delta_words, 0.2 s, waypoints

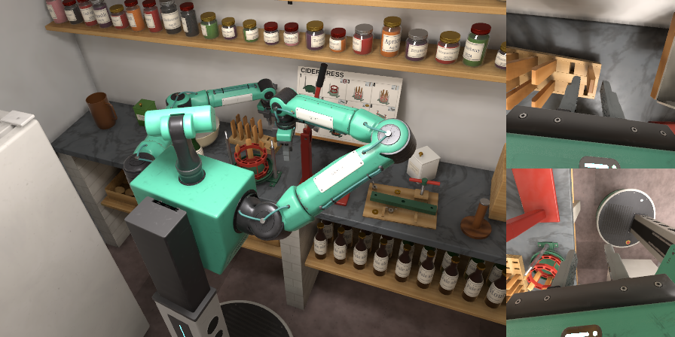R 13 981 1142, 0 100 -1, -21 -1 -98, 42. L -36 1206 1617, 9 98 16, 87 0 -49, 30. Base. Camera 1341, -7 67 74, 99 11 0

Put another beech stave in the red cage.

R right 0 tipaway 0 L right 0 tipaway 0 close 30 B500501500
